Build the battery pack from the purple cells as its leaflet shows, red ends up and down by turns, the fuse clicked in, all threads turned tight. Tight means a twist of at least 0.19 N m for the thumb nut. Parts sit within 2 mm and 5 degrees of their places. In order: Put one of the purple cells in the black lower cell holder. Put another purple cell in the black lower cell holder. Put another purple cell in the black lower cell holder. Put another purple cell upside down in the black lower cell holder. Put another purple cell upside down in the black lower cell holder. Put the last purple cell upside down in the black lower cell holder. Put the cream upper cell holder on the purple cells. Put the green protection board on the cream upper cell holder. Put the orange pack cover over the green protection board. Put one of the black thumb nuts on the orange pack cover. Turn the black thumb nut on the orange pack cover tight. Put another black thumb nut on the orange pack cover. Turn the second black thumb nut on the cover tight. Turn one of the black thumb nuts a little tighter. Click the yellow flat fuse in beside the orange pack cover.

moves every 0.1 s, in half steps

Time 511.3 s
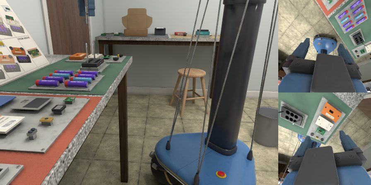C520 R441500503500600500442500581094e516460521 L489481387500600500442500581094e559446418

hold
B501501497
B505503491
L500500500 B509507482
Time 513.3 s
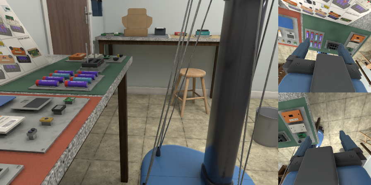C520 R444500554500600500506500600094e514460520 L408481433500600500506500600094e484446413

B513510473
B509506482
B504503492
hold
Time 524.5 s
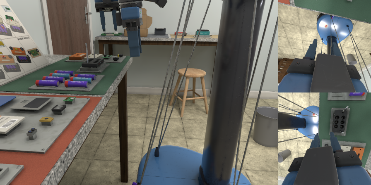C520 R473513472511593466401507487036e542467504 L498528410509600499510500600042e567459385

R574506574520512502500 L500508498500500506500
R574508574520512502500 L500510496500500508495
R574508574520512504500 L502508496502500508500
R574506572522510504500 L502506498502500506496
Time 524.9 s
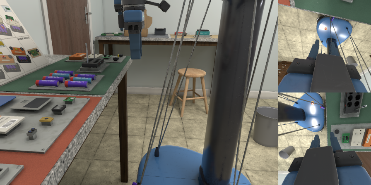C520 R489514489505598479400505498036e563465505 L498529410504600500509500600032e570458384

R576506572522510504500 L500506500500500506500
R574506574520512502500 L500506498500500504500
R567506565518510502500 L500504498500500504500
R557506557518508502500 L502502500500500502496
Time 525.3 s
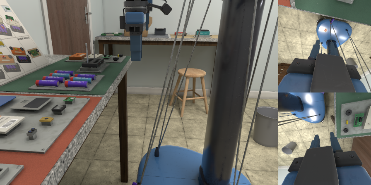C520 R503515502502600492400502505036e582458502 L498530410501600500509500600032e571457383

R547504547514508502500 L500502500
R537504537510506502500 L500502500500500502500
R520502520
R506502506504500500500 L500500500
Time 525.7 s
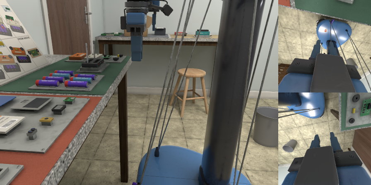C520 R511516510500600499400500510036e590454495 L499531410500600500509500600028e572457382

hold
R500500500
hold
B497498500
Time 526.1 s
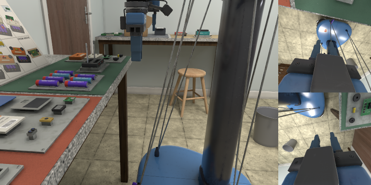C520 R511516510500600500400500509036e590454496 L498531410500600500509500600028e572457382

R500500500 B491494500
B484490500
B478487500
B473483500
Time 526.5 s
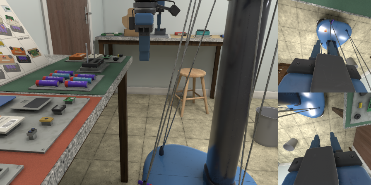C520 R519516514500600500400500509036e597454499 L506531413500600500509500600028e578457386

B468480500
B464477500
B461476500
B458474500
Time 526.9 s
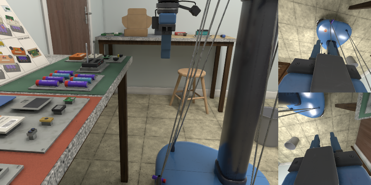C520 R537516522500600500400500509036e613454507 L524531422500600500509500600028e595457394

B456473500
B455472500
B456473500
B457473500
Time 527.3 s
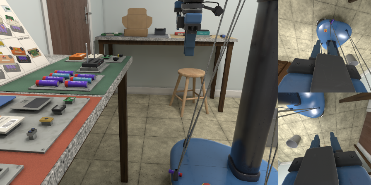C520 R556516531500600500400500509036e634454517 L543531431500600500509500600028e616457404

B459474499
B462476499
B466479500
B470482500
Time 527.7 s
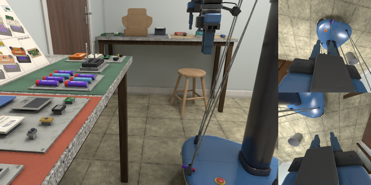C520 R574516540500600500400500510036e652454526 L561531440500600500510500600028e634457412

B475485500
B481488500
B488492500
B494496500
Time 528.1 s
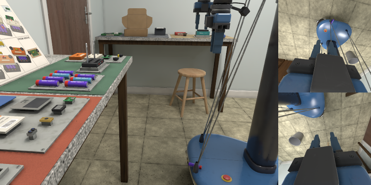C520 R584516545500600500400500510036e662454530 L571531445500600500510500600028e643457417

hold
hold
hold
hold
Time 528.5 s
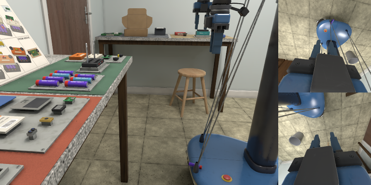C520 R583516545500600500400500510036e662454531 L570531444500600500510500600028e644457417

hold
hold
hold
hold
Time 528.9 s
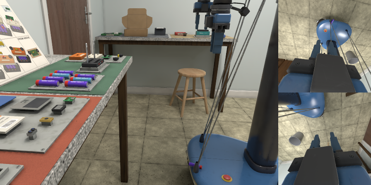C520 R584516545500600500400500510036e662454531 L570531445500600500510500600028e644457417

hold
R500502500 L500502500
R500506500e500506500 L500506500e500506500
R500512500e500514500 L500512500e500514500
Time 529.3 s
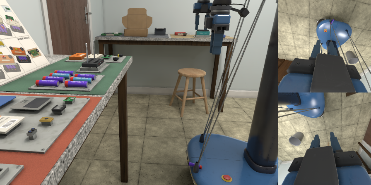C520 R583517545500600500400500510036e662454531 L570532444500600500510500600028e644457417

R500518500e500522500 L500518500e500522500
R500524500e500526500 L500524500e500526500
R500532500e500532500 L500532500e500532500
R500538500e500538500 L500538500e500538500
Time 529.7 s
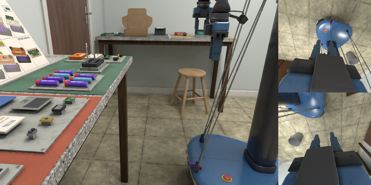C520 R583522545500600500400500510036e662460531 L570537444500600500510500600028e644463417

R500542500e500542500 L500542500e500542500
R500548500e500542500 L500548500e500542500
R500550500e500540500 L500550500e498542500
R500546500e500540500 L500546500e498540500
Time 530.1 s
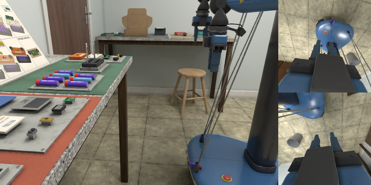C520 R583534545500600500400500510036e662469531 L570549444500600500510500600028e643472417

R500540500e500540500 L500540500e500540500
R500538500e500540500 L500538500e500540500
R500538500e500540500 L500538500e500540500
R500538500e500540500 L500538500e500540500
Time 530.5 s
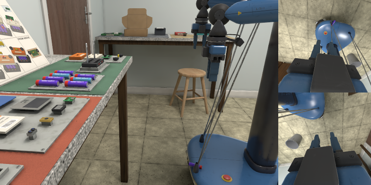C520 R583542545500600500400500510036e662478531 L570557444500600500510500600028e643481417

R500538500e500540500 L500538500e500540500
R500538500e500540500 L500538500e500540500
R500538500e500540500 L500538500e500540500
R500540500e500540500 L500540500e500540500
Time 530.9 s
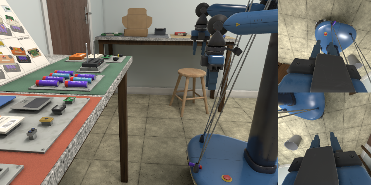C520 R583552545500600500400500510036e662487531 L570567444500600500510500600028e643490417

R500540500e500540500 L500540500e500540500
R500538500e500540500 L500538500e500540500
R500540500e500540500 L500542500e500540500
R500542500e500540500 L500542500e500540500
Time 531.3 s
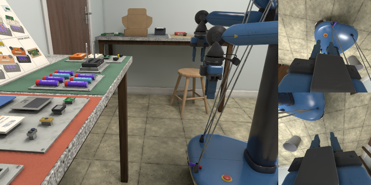C520 R583561545500600500400500510036e662496531 L570576444500600500510500600028e643499417

R500540500e500540500 L500538500e500540500
R500538500e500540500 L500536500e500540500
R500538500e500540500 L500538500e500540500
R500538500e500540500 L500538500e500540500
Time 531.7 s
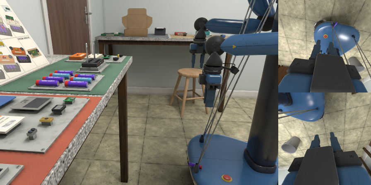C520 R583569545500600500400500510036e662505531 L570584444500600500510500600028e643508417

R500540500e500540500 L500542500e500540500
R500540500e500540500 L500542500e500540500
R500538500e500540500 L500538500e500540500
R500538500e500540500 L500536500e500540500
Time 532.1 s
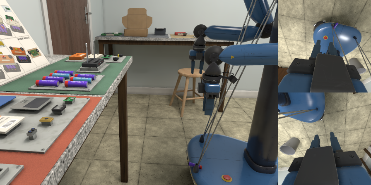C520 R583579545500600500400500510036e662514531 L570594444500600500510500600028e643517417

R500540500e500540500 L500540500e500540500
R500540500e500540500 L500540500e500540500
R500540500e500540500 L500540500e500540500
R500540500e500540500 L500540500e500540500
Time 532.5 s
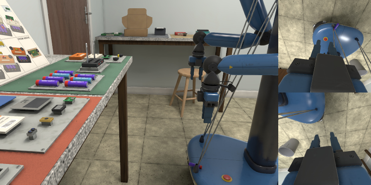C520 R583588545500600500400500510036e662523531 L570603444500600500510500600028e643526417

R500540500e500540500 L500540500e500540500
R500540500e500540500 L500540500e500540500
R500538500e500540500 L500538500e500540500
R500536500e502540500 L500536500e500540500
